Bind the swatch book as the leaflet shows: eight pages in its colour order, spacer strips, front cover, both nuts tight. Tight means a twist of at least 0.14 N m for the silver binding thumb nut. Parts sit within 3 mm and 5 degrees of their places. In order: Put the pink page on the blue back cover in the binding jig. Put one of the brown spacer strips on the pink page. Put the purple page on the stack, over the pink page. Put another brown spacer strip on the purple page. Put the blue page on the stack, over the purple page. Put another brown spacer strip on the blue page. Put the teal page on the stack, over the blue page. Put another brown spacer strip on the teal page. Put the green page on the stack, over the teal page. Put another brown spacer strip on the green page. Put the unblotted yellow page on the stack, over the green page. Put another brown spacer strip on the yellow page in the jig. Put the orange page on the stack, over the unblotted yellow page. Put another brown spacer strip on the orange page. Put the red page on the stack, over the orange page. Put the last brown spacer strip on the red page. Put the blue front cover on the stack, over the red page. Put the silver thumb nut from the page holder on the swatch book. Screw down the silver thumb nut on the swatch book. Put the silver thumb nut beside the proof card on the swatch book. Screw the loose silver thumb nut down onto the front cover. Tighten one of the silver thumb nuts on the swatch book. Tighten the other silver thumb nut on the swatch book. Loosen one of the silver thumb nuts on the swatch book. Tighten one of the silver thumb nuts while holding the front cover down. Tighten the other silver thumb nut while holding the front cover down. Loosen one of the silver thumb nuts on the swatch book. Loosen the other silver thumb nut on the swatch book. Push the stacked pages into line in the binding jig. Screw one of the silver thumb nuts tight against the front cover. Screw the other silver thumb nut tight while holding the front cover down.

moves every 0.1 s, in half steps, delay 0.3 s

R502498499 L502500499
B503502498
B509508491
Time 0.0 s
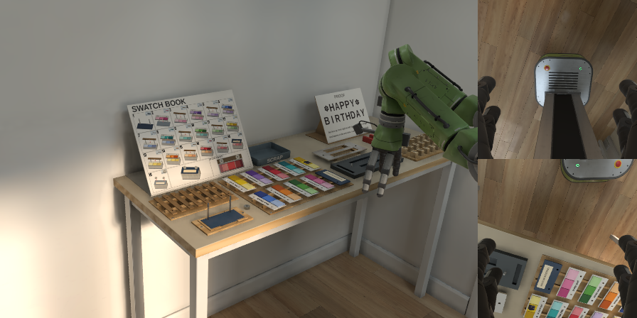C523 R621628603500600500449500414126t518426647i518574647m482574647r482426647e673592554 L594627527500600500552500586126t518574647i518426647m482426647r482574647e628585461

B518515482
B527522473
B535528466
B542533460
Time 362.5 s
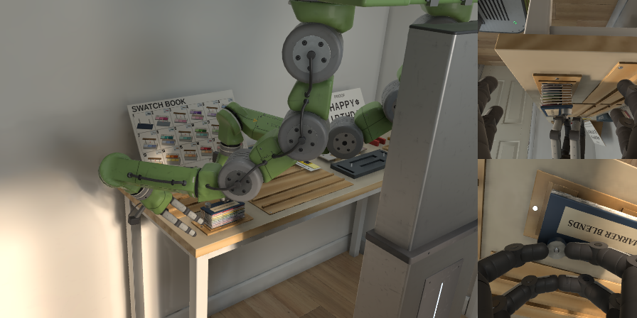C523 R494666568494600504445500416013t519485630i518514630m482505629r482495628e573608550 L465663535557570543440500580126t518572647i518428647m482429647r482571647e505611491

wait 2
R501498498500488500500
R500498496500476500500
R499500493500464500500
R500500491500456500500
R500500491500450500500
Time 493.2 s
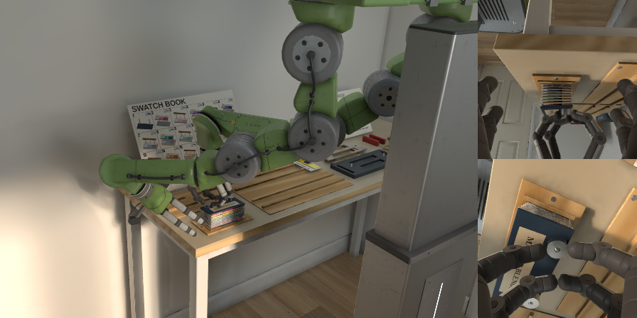C523 R484666557504600506412500547021t518482631i518519631m482509630r482491630e559601546 L465663535557570543440500580126t519572647i518428647m482429647r482571647e503601491

Rt500502500i500497500
Rt500501500
hold
hold
R502488501502486501500t500501500i500499500m500499500r500501500
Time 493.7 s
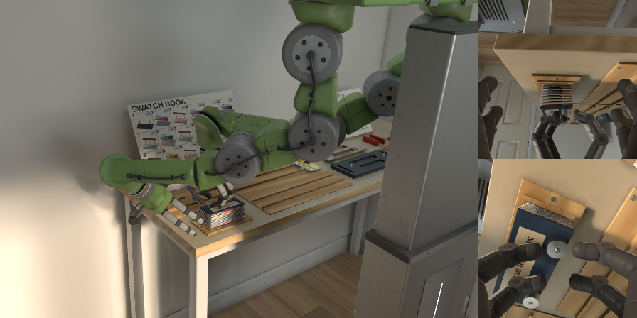C523 R484666557504600506412500547025t518480631i518521631m482520631r482481631e559601546 L465663535557570543440500580126t519572647i518428647m482429647r482571647e503601491

R499480502502468501500
R496484503500452500500t500501500
R495490502500436500500
R492496503500418500500
R492498503500406500500
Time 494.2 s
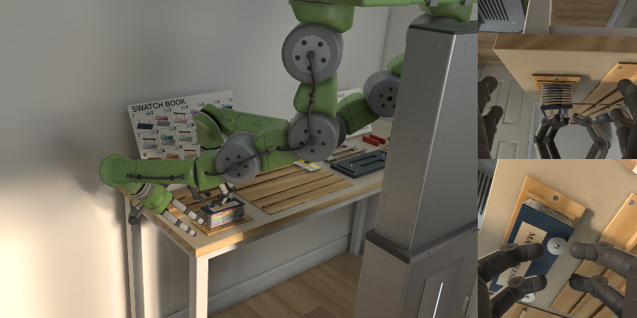C523 R484664558502600507407500537023t518480631i518519631m482519631r482481631e560601546 L465663535557570543440500580126t519572647i518428647m482429647r482571647e503601491

R495498502500400500500
R500498500500398500500
R503496499500396500500
R505498498500396500500
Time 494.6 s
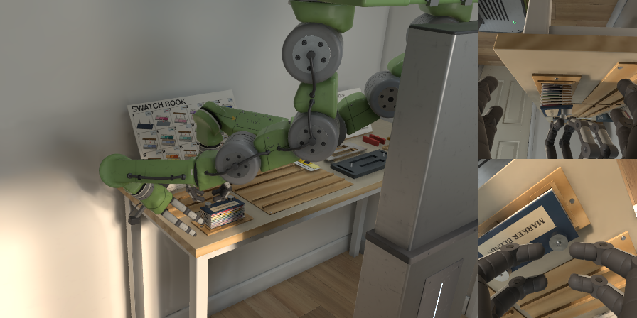C523 R482663558499600507402500479022t518481631i518519631m482519631r482482631e560600546 L465663535557570543440500580126t519572647i518428647m482429647r482571647e503601491

R508498497500398500500
R514500496500398500500
R515498497500398500500
R519498499500398500500
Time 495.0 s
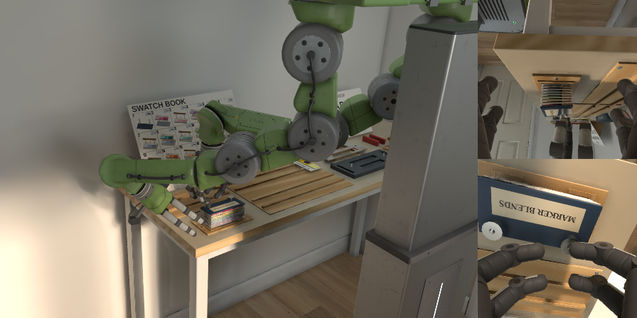C523 R481662558494600504445500416022t518481631i518519631m482519631r482482631e562601547 L465663535557570543440500580126t519572647i518428647m482429647r482571647e503601491

R526500498500398500500
R528500499500396500500
R530498500500396500500
R530498502500398500500
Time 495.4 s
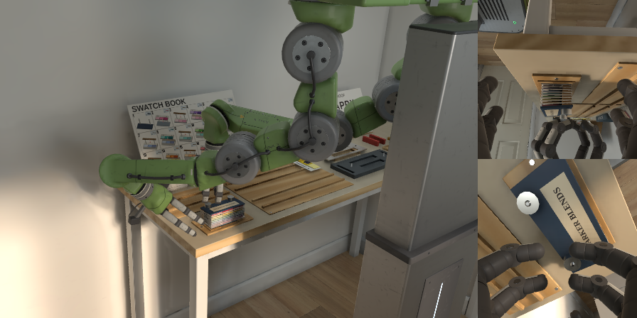C523 R484663558493600499519500402022t518481631i518519631m482519631r482482631e565602548 L465663535557570543440500580126t519572647i518428647m482429647r482571647e503601491

R533500506500398500500
R533500506500396500500
R532498508500398500500
R531498510500398500500
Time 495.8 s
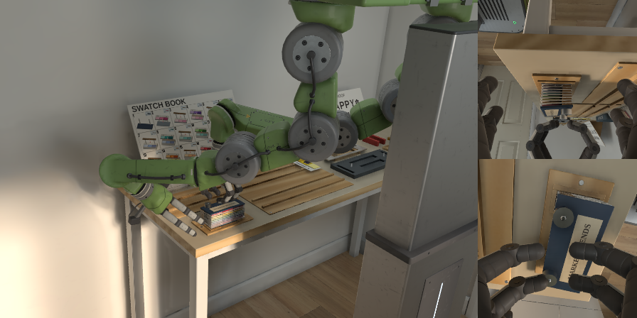C523 R490663557496600494582500443022t518481631i518519631m482519631r482482631e569604549 L465663535557570543440500580126t519572647i518428647m482429647r482571647e503601491

R530498511500396500500
R529500513500396500500
R524498515500398500500
R519498515500398500500
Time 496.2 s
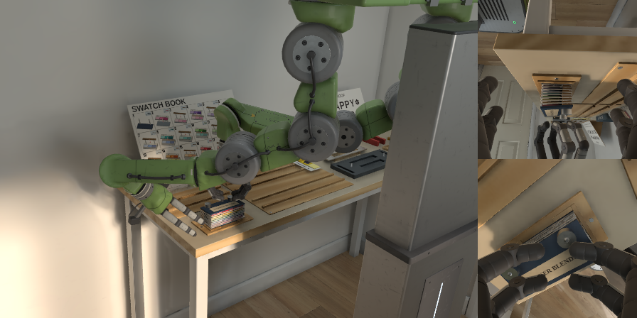C523 R496663559501600493599500517022t518481631i518519631m482519631r482482631e572603549 L465663535557570543440500580126t519572647i518428647m482429647r482571647e503601491

R514500516502398501500
R510500515502400501500
R507500513501410498500
R503498511501426498500
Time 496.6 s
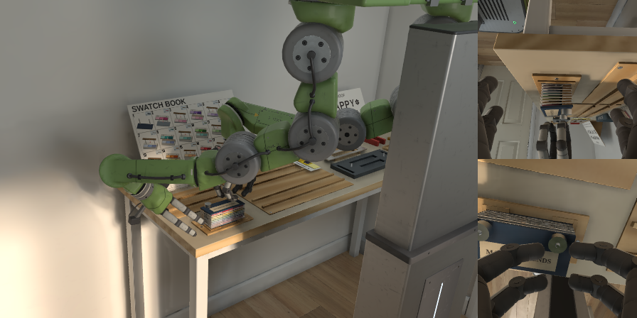C523 R502663563505600495558501581022t518481631i518519631m482519631r482482631e574602550 L465663535557570543440500580126t519572647i518428647m482429647r482571647e503601491

R501504507500446500500
R502512505499462502500
R503508504500480500500
R502502501500494500500
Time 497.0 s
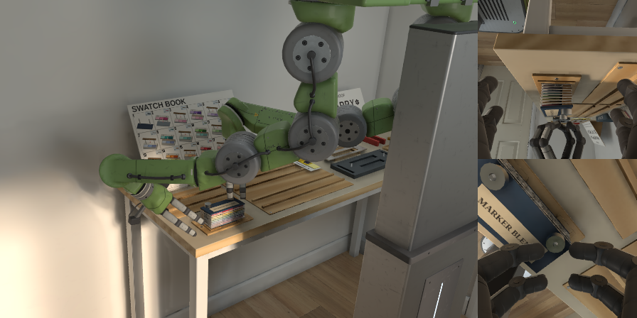C523 R503663566507600500496500600022t518481631i518519631m482519631r482482631e574599550 L465663535557570543440500580126t519572647i518428647m482429647r482571647e503601491

hold
R503498499
hold
R503500499
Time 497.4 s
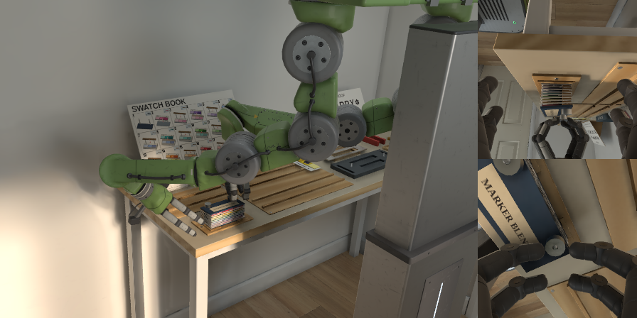C523 R502665567507600501477501597022t518481631i518519631m482519631r482482631e574599550 L465663535557570543440500580126t519572647i518428647m482429647r482571647e503601491

R503502499
R504504497
R504504497
hold
hold
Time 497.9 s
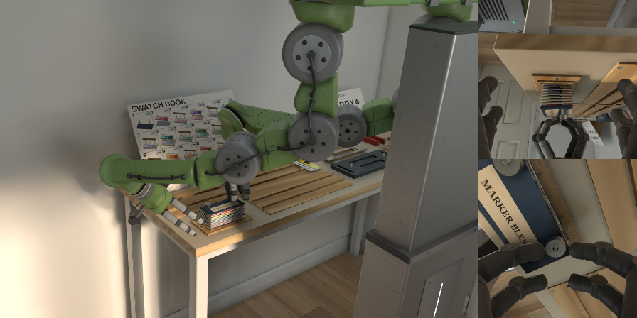C523 R502665566507600501478500598022t518481631i518519631m482519631r482482631e574599550 L465663535557570543440500580126t519572647i518428647m482429647r482571647e503601491

hold
Rt500505500i500495500m500495500r500505500
hold
Ri500495500m500495500r500505500
Rt500498500i500499500m500495500r500505500
Rm500495500r500505500
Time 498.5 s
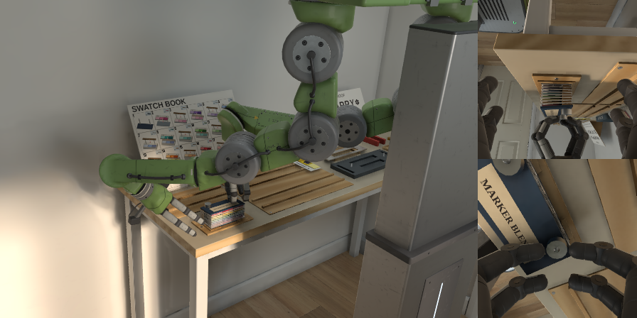C523 R503666566507600501478500598021t518482631i518518631m482518631r482482631e574600550 L465663535557570543440500580126t519572647i518428647m482429647r482571647e503601491

Ri500500499m500495500r500505500
Rm500495500r500505500
Rm500495500r500505500
Rt500502500i500499500m500497500r500502500
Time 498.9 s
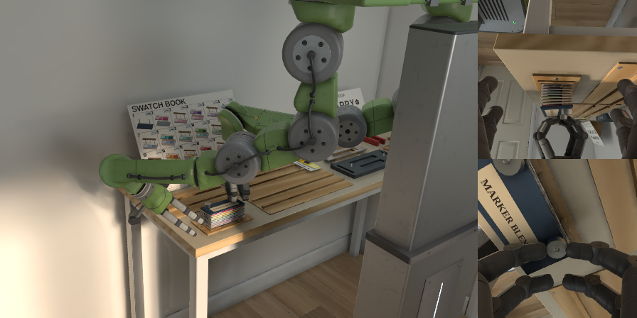C523 R503666566507600501478500598017t518483631i518516631m482512631r482489631e574600550 L465663535557570543440500580126t519572647i518428647m482429647r482571647e503601491

Rt500508497i500491496m500493495r500508495
Rt500513493i500482490m500485489r500515488
Rt500516490i500477485m500480484r500520483
Rt500514491r500519485
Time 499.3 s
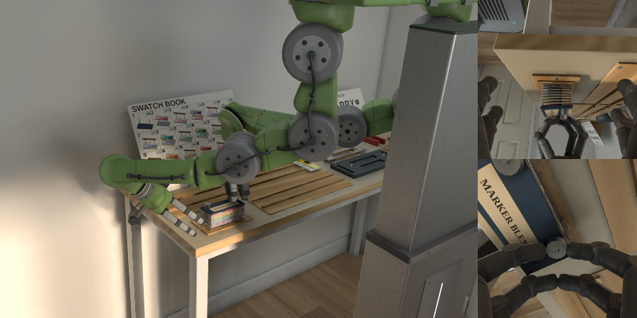C523 R503666566507600501478501598018t518482631i518516631m482507631r482493631e574600550 L465663535557570543440500580126t519572647i518428647m482429647r482571647e503601491

Rt500516491i500476485m500480486r500520486
hold
hold
Ri500476484
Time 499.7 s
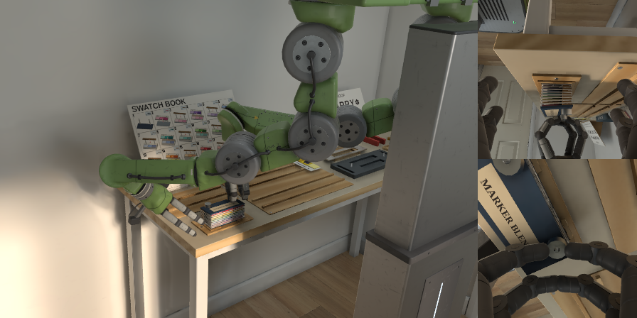C523 R503666566507600501478501598013t518486630i518515631m482505629r482495629e574600550 L465663535557570543440500580126t519572647i518428647m482429647r482571647e503601491

R503500499500506500500
R504500497500520500500
R505500496500538500500
R504500493500554500500
R501500489500568500500
R499500488500584500500
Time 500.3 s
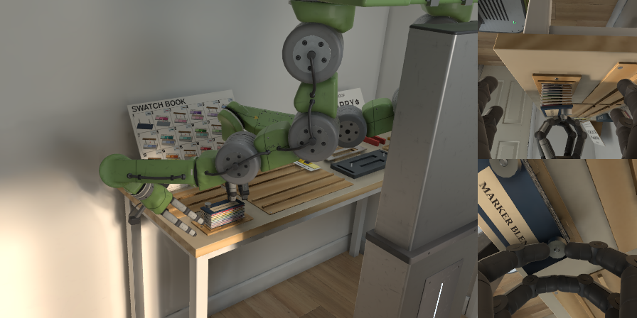C523 R503665566507600501484500599013t518486631i518515631m482505629r482495629e574600550 L465663535557570543440500580126t519572647i518428647m482429647r482571647e503601491

R498500487500594500500
R495500488500598500500
R492500489500598500500
R491500491500598500500
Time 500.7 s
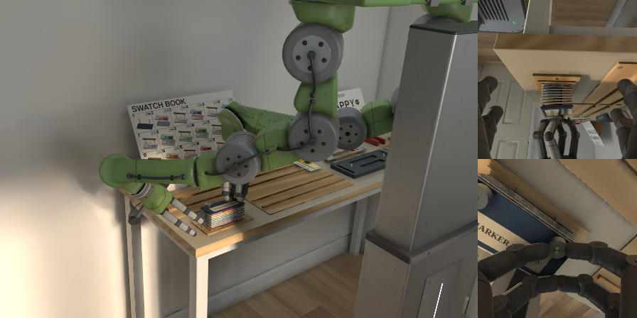C523 R502665564506600497534500594013t518486631i518515631m482505629r482495629e574602550 L465663535557570543440500580126t519572647i518428647m482429647r482571647e503601491

R490500493500598500500
R488500496500598500500
R489500499500598500500
R488500501500598500500
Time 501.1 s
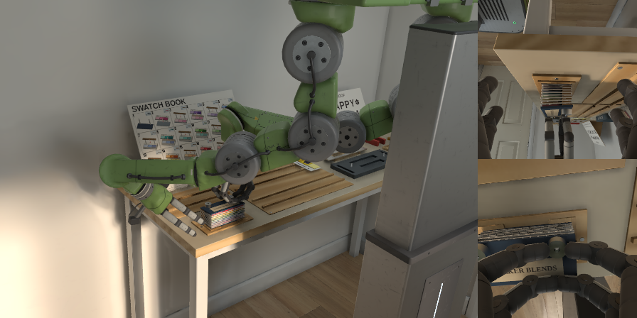C523 R500666561503600494589500547013t518486631i518515631m482505629r482495629e574604549 L465663535557570543440500580126t519572647i518428647m482429647r482571647e503601491

R489500503500598500500
R490500506499598502500
R493500510499596502500
R494500511500596500500
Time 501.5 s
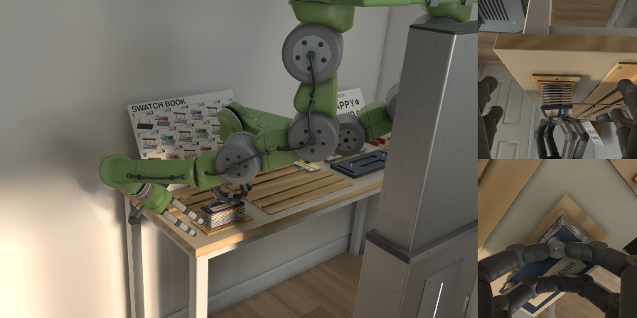C523 R497666561498600493597500475013t518486631i518515631m482505629r482495629e574606549 L465663535557570543440500580126t519572647i518428647m482429647r482571647e503601491

R496500512500592500500
R499500511500578500500
R500500509500560500500
R502500505500544500500
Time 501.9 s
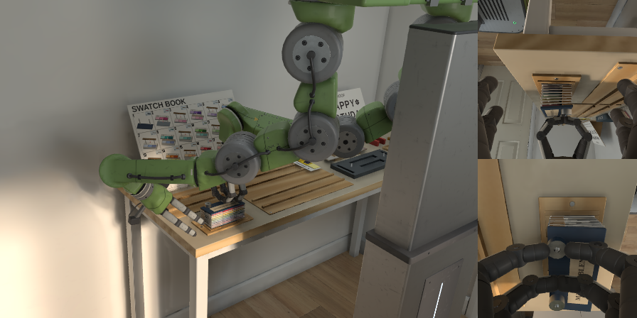C523 R494666563494600496555500417013t518486631i518515631m482505629r482495629e573607550 L465663535557570543440500580126t519572647i518428647m482429647r482571647e503601491

R503500504499528502500
R504500502499512502500
hold
hold
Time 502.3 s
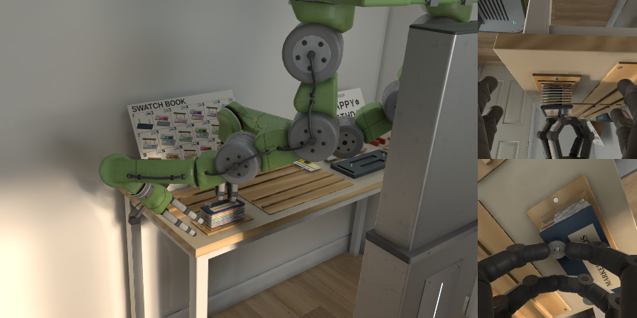C523 R493666565493600499511500401013t518486631i518515631m482505629r482495629e573608550 L465663535557570543440500580126t519572647i518428647m482429647r482571647e503601491

R503500504500522500500
R503500506500546500500
R504500509500564500500
R506500510500574500500
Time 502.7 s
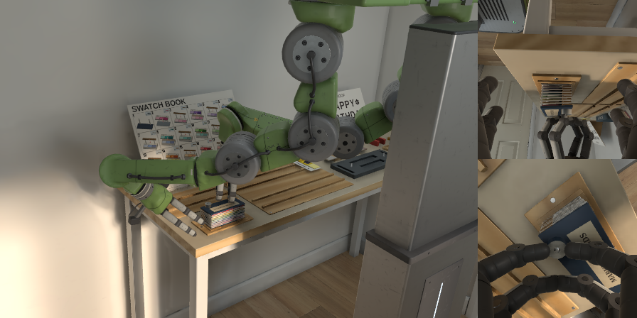C523 R493666565493600499505500400013t518486631i518515631m482505629r482495629e573608550 L465663535557570543440500580126t519572647i518428647m482429647r482571647e503601491

R508500511500580500500
R511500510500578500500
R510500507500570500500
R509500505500556500500
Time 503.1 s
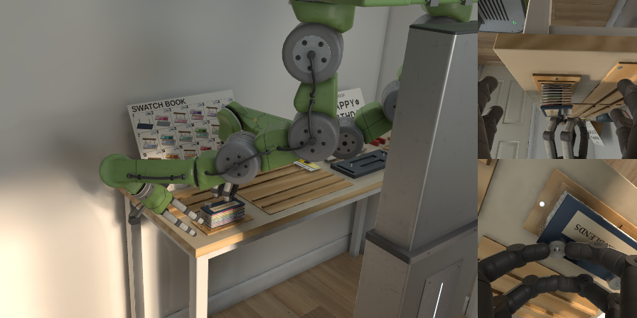C523 R494666567494600502461500408013t518486631i518515631m482505629r482495629e573608550 L465663535557570543440500580126t519572647i518428647m482429647r482571647e503601491

R507500504502532501500
hold
hold
R506500501500520500500
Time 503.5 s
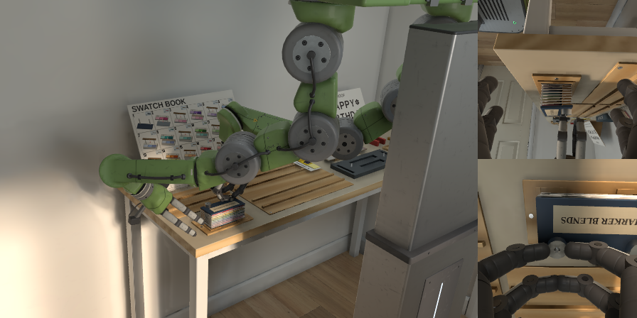C523 R495666569496600505421500439013t518486631i518515631m482505629r482495629e573609550 L465663535557570543440500580126t519572647i518428647m482429647r482571647e503601491

R510500503500546500500
R512500504499564502500
R514500503500572500500
R515500501500578500500
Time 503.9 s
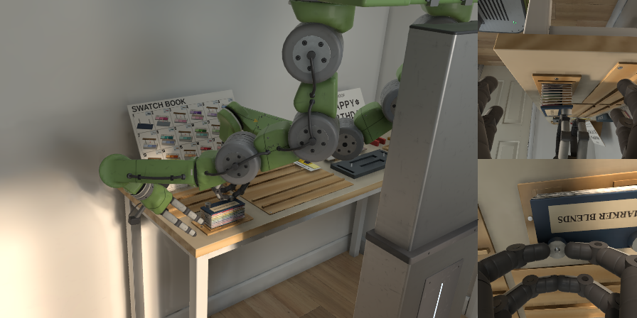C523 R496666569497600506414500448013t518486631i518515631m482505629r482495629e573609550 L465663535557570543440500580126t519572647i518428647m482429647r482571647e503601491

R513500500500578500500
R513500498500568500500
R510500498500554500500
R507500499500532500500
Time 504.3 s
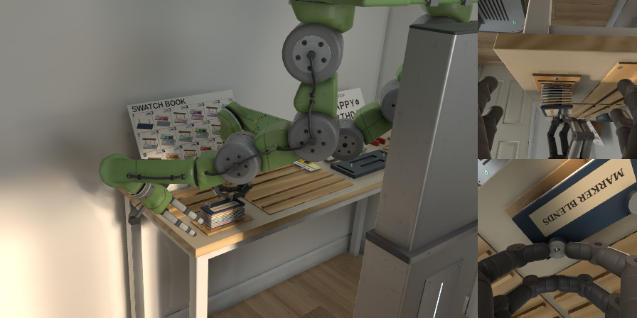C523 R498666570500600507400500499012t518486631i518515631m482505629r482495629e574609550 L465663535557570543440500580126t519572647i518428647m482429647r482571647e503601491

hold
hold
hold
hold
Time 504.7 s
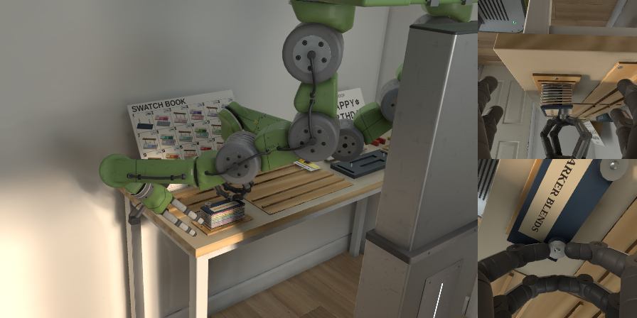C523 R500666570503600506407500538012t518486631i518515631m482505629r482495629e574610550 L465663535557570543440500580126t519572647i518428647m482429647r482571647e503601491

Rt500509495i500484491m500487492r500513492
Rt500502499i500497499m500497499r500503499
Rt500499500i500501500m500501500r500499500
Rt500498500r500499500
Rt500498500i500502500m500502499r500499499
Rt500498500i500502500r500498500
Rt500493500i500507500m500510500r500490500
Rm500511501r500488501
Rt500497499i500504499m500510501
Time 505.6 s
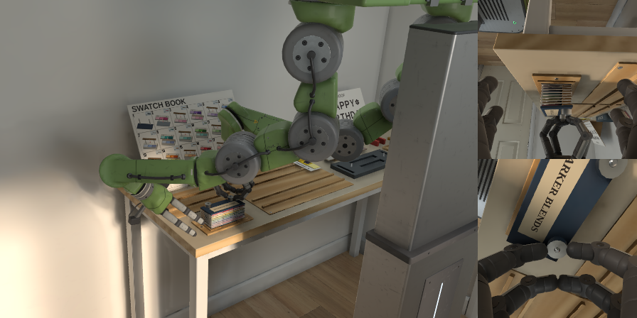C523 R500666570503600506408500538017t518484631i518517631m482508629r482493630e574610550 L465663535557570543440500580126t519572647i518428647m482429647r482571647e503601491

Rt500501499i500499499
hold
Rt500502500
R503498499i500498500
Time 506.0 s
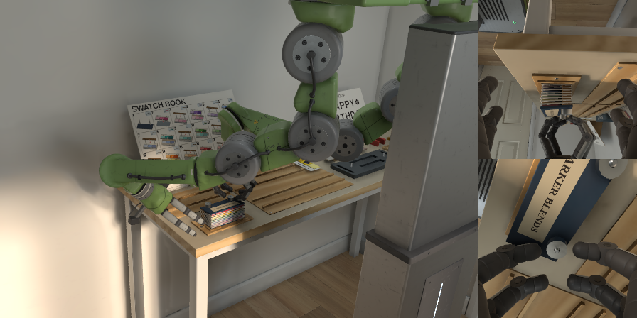C523 R500666570503600506407500538029t518478631i518523631m482518630r482482631e574610550 L465663535557570543440500580126t519572647i518428647m482429647r482571647e503601491

Ri500499500
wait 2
L514494494504500497500
L527490487505500494500
L545486479508498489500
L560480473513498484500
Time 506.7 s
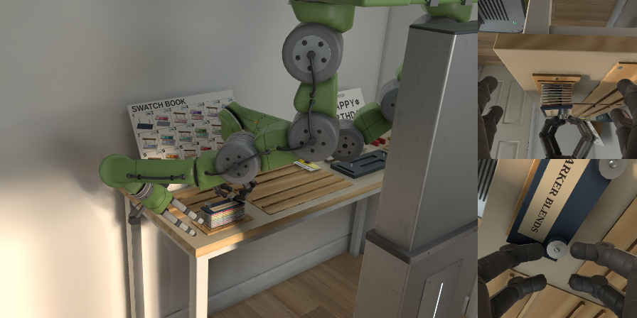C523 R500666570503600506407500538024t518480630i518520630m482519630r482481631e574610550 L465663535557570543440500580126t519572647i518428647m482429647r482571647e503601491

L570478469515500481500
L574476471516500479500
L575482483516498479500
L569490498515498481500
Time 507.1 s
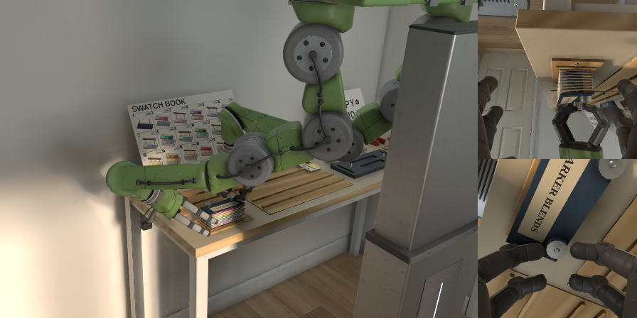C523 R500666570503600506407500538024t518480630i518520630m482519630r482481631e574610550 L475660530562561549439499579126t519572647i518428647m482429647r482571647e509600488

L561496512510500485500
L553500519508500489500
L537506515506500492500
L523512508504500493500
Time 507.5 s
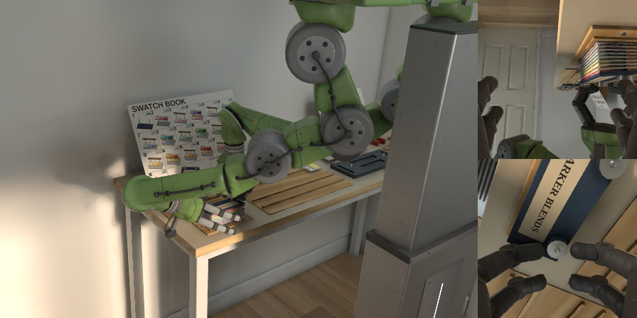C523 R500666570503600506407500538024t518480630i518520630m482519630r482481631e574610550 L491656528569547556437500578126t519572647i518428647m482429647r482571647e518597485

L513508505
hold
L503500499
hold
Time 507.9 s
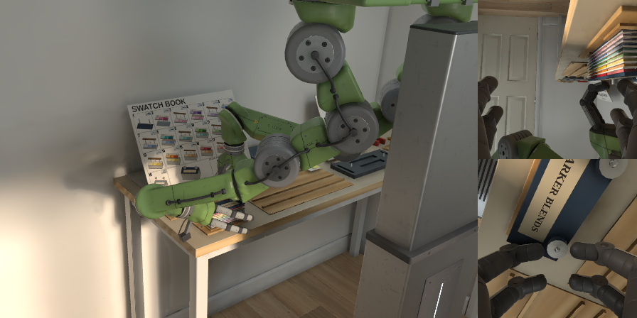C523 R500666570503600506407500538024t518480630i518520630m482519630r482481631e573610550 L498658531571541557437501578126t519572647i518428647m482429647r482571647e522599485

hold
L503502499
L503504499
L502506501
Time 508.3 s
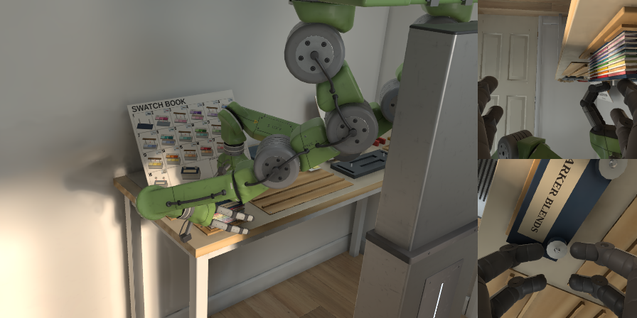C523 R500666570503600506407500538024t518480630i518520630m482519630r482481631e574610550 L498658531571540557437501578126t519572647i518428647m482429647r482571647e522600485

L502506501
L503506499
L503506499t501500499
L503506499
